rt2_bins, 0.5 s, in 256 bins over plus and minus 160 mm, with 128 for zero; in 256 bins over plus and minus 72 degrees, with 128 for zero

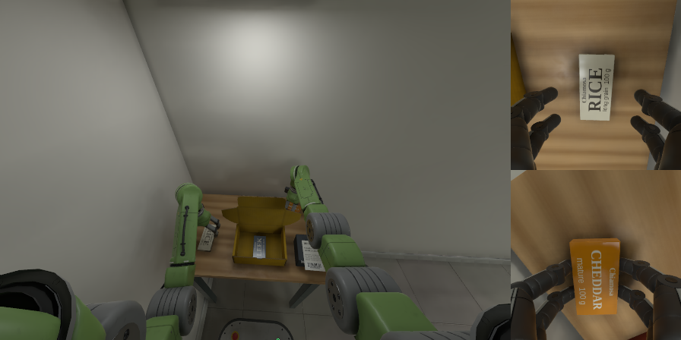R 648 -158 879, 0 0 -100, -90 43 0, 46, tips 18 -31 146, 18 31 146, -18 31 146, -18 -31 146. L 459 252 945, 0 -1 -100, 4 100 -1, 89, tips 18 53 147, 18 -53 147, -18 -52 147, -18 53 147. Base. Camera 117 5 1663, 72 4 -70, 6 -100 0

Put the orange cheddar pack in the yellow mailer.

0 89 85 177 128 129 128 192 128 128 128 128 128 128 128 128 128 128 128 128 128 128 128 128 128 128 74 128 128 128 128 128 128 128 128 128 128 128 128 128 128 128
